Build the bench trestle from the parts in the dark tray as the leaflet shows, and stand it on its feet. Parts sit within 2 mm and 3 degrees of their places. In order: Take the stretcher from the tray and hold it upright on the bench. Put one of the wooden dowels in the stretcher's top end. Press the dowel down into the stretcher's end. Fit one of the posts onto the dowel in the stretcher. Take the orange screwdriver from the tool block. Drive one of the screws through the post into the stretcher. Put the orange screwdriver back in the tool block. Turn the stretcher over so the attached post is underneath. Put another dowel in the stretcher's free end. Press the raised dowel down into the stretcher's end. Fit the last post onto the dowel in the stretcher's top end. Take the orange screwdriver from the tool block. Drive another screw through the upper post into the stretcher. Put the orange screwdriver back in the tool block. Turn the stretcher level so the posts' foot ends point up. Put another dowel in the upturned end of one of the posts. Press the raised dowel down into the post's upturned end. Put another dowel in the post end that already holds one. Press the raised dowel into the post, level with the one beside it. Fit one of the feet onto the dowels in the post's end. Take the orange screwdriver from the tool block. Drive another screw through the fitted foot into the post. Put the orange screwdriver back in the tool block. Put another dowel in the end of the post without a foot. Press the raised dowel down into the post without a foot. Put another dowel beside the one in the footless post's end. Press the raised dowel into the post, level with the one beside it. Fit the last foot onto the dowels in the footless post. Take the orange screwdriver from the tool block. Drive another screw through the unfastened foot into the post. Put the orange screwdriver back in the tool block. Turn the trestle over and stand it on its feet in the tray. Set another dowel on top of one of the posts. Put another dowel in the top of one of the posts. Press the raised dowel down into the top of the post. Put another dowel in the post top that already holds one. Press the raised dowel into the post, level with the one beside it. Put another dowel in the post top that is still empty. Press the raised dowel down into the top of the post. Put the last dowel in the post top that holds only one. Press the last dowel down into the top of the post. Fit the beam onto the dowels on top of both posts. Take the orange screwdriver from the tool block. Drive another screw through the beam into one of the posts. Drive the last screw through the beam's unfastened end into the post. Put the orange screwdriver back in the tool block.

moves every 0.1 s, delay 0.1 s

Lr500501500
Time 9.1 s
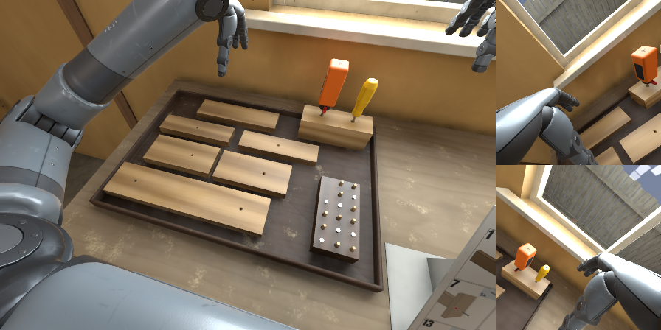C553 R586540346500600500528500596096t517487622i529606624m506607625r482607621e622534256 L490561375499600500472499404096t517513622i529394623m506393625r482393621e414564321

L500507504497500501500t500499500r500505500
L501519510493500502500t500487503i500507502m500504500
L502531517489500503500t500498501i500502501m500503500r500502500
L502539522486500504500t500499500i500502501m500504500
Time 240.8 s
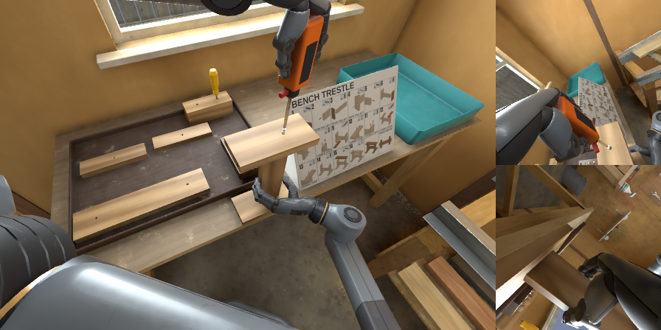C553 R515634341456499590410501456063t517508624i527587625m506588624r484588621e567619225 L519548344503600502429504429035t515481623i526430625m506429625r486437621e410509312

Ri501473497m498483497r495493500
Ri501473497m498483497r495493500
Ri501473497m498483497r495493500 L500516503499501501500
Ri501473497m498483497r495493500 L500517503
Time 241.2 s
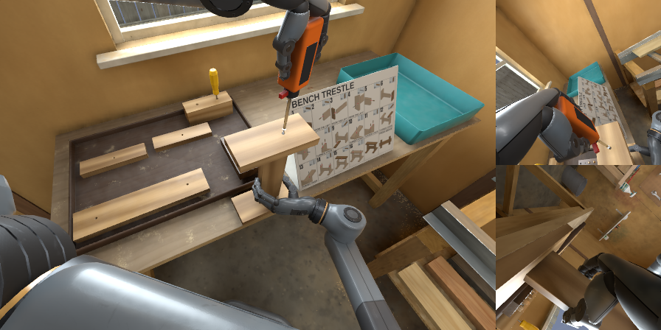C553 R515634341456499590410501456063t517508624i527587625m506588624r484588621e567619225 L519548344503600502429503429035t515481623i526430625m506429625r486437621e410509312

Ri501473497m498483497r495493500
Ri501473497m498483497r495493500
Ri501473497m498483497r495493500
Ri501473497m498483497r495493500 L500516502
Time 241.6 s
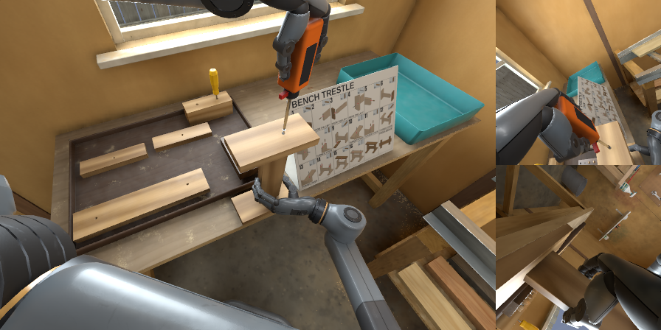C553 R515634341456499590410501456063t517508624i527587625m506588624r484588621e567619225 L519549344503600501429503430035t516481623i526430625m506429625r486437621e410509312

Ri501473497m498483497r495493500 L500516502
Ri501473497m498483497r495493500 L500517502
Ri501473497m498483497r495493500
Ri501473497m498483497r495493500
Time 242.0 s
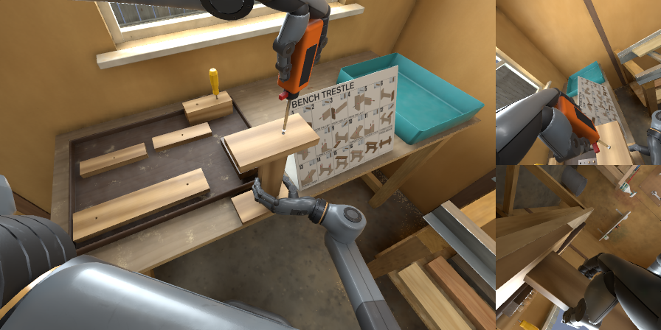C553 R515634341456499590410501456063t517508624i527587625m506588624r484588621e567619225 L519549344503600502429503429035t516481623i526430625m506429625r486437621e410509313

Ri501473497m498483497r495493500
Ri501473497m498483497r495493500 L500516502
Ri501473497m498483497r495493500
Ri501473497m498483497r495493500
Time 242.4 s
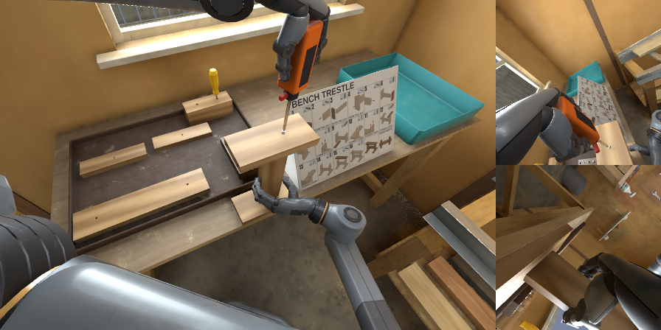C553 R515634341456499590410501456063t517508624i527587625m506588624r484588621e567619225 L519549344503600501429503429035t516481623i526430625m506429625r486437621e410509313

Ri501473497m498483497r495493500
Ri501473497m498483497r495493500
Ri501473497m498483497r495493500
Ri501473497m498483497r495493500
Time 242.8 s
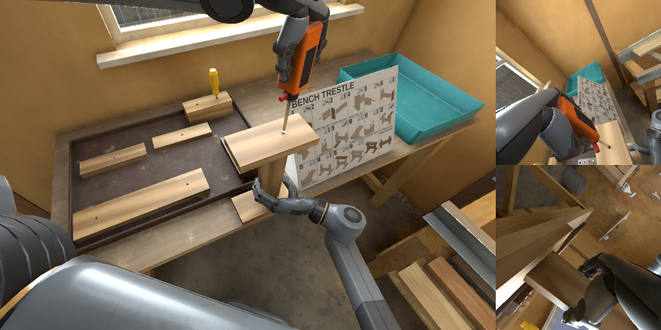C553 R515634341456499590410501456063t517508624i527587625m506588624r484588621e567619225 L519550344503600501429503429035t516481623i526430625m506429625r486437621e410509313

Ri501473497m498483497r495493500 L500515502
Ri501473497m498483497r495493500 L500516502
Ri501473497m498483497r495493500
Ri501473497m498483497r495493500 L500516502
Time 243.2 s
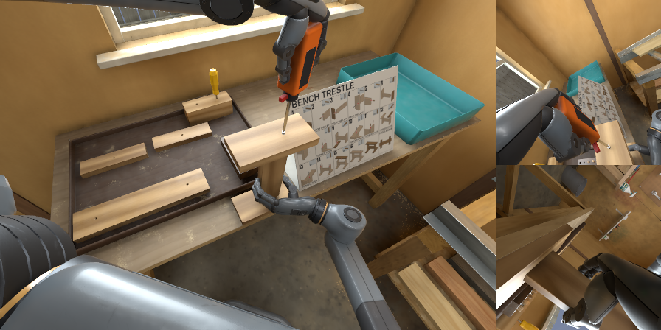C553 R515634341456499590410501456063t517508624i527587625m506588624r484588621e567619225 L519550344503600501430503429035t516481623i526430625m506430625r486437621e410510313

Ri501473497m498483497r495493500 L500516502
Ri501473497m498483497r495493500 L500516502
Ri501473497m498483497r495493500 L500517502
Ri501473497m498483497r495493500
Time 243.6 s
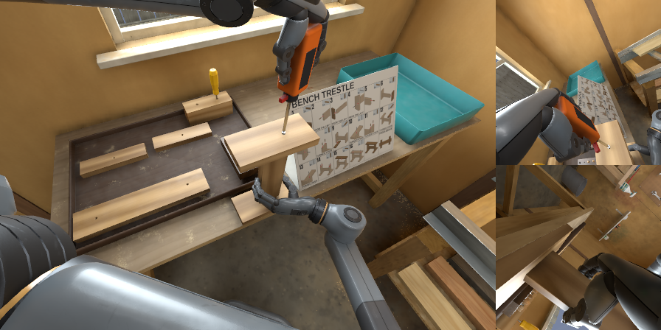C553 R515634341456499590410501456063t517508624i527587625m506588624r484588621e567619225 L519550344503600501430503429035t517481623i526430625m506430625r486437621e410510313

Ri501473497m498483497r495493500
Ri501473497m498483497r495493500
Ri501473497m498483497r495493500 L500516502
Ri501473497m498483497r495493500 L500517502
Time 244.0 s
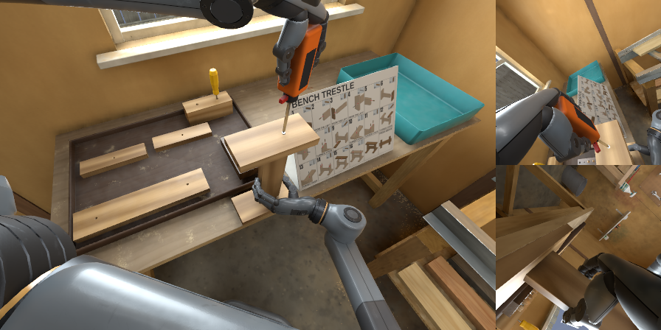C553 R515634341456499590410501456063t517508624i527587625m506588624r484588621e567619225 L519551344503600501430503429035t517481623i526430625m506430625r486437621e410510313

Ri501473497m498483497r495493500
Ri501473497m498483497r495493500
Ri501473497m498483497r495493500
Ri501473497m498483497r495493500
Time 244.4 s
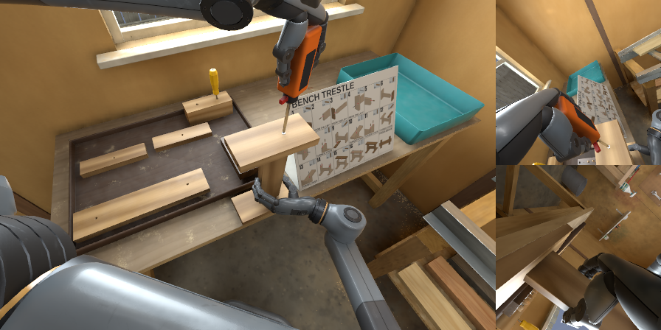C553 R515634341456499590410501456063t517508624i527587625m506588624r484588621e567619225 L519551344503600501430503429035t518481623i526430625m506430625r486437621e410510313

Ri501473497m498483497r495493500 L500517502
Ri501473497m498483497r495493500
Ri501473497m498483497r495493500
Ri501473497m498483497r495493500
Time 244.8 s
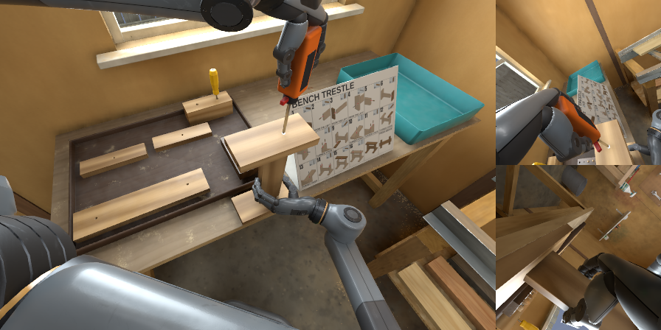C553 R515634341456499590410501456063t517508624i527587625m506588624r484588621e567619225 L519551344503600501430503429035t521482623i526430625m506431625r486437621e410510313

Ri501473497m498483497r495493500 L501517501
Ri501473497m498483497r495493500
Rt504548487i501473497m498483497r495493500
Ri501473497m498483497r495493500
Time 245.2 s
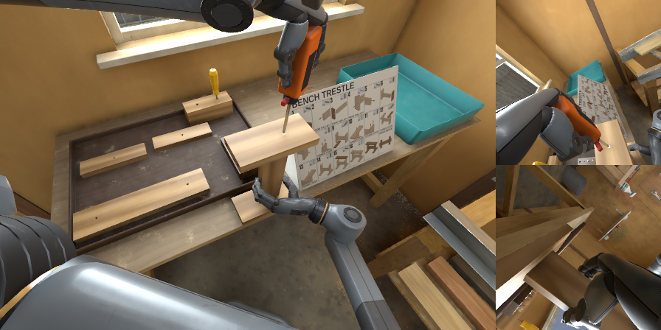C553 R515634341456499590410501456063t517508624i527587625m506588624r484588621e567619225 L519551344502600502430503428035t522482623i526429625m506432625r486437621e410510313

Ri501473497m498483497r495493500
Ri501473497m498483497r495493500
Rt505548487i501473497m498483497r495493500
Ri501473497m498483497r495493500
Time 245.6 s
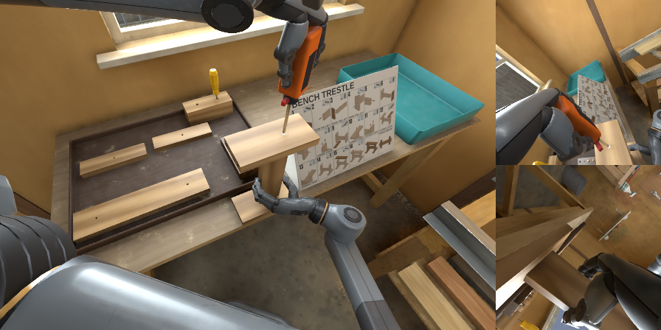C553 R515634341456499590410501456063t517508624i527587625m506588624r484588621e567619225 L519551344502600502430503428035t522482623i526429625m506432625r486437621e410510313

Ri501473497m498483497r495493500 L500516502
Ri501473497m498483497r495493500 L500511501
Ri501473497m498483497r495493500 L500506501
Ri501473497m498483497r495493500 L501500501
Ri501473497m498483497r495493500 L501493501
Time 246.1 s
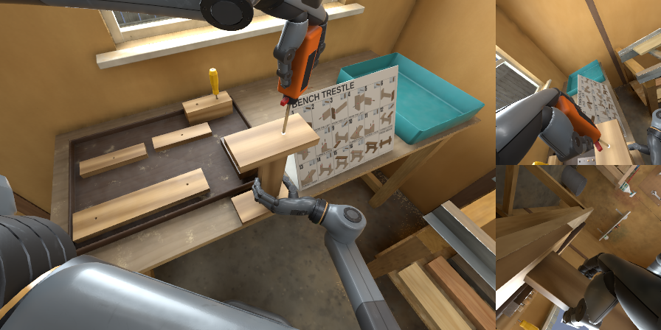C553 R515634341456499590410501456063t517508624i527587625m506588624r484588621e567619224 L518551344502600501430502429035t521482623i526429625m506432625r486437621e410510313

Ri501473497m498483497r495493500 L501484501t503457484
Ri501473497m498483497r495493500 L498479503500500499500t506457484m500518493
Ri501473497m498483497r495493500 L489484513500497500500
Ri501473497m498483497r495493500 L479491526500493500500
